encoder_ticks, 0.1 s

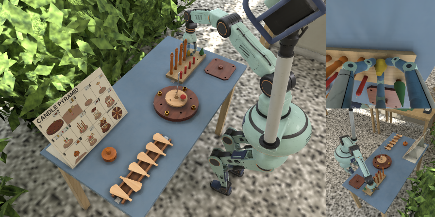R joints 26 58 49 10 72 90, 560 -265 43, -8 14 -99, -51 -86 -8, 26, tips 0 -21 146, 18 11 147, -18 11 146. Torso joints 195. Base. Camera -79 1065 1186, 34 -55 -76, -84 -54 1
2347,2707,2601,2167,2871,3075,26,0,-21,146,18,11,147,-18,11,146,195,0,0,2048

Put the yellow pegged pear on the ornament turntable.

2348,2697,2601,2166,2881,3076,11,0,-12,142,6,3,141,-8,4,140,195,0,0,2048
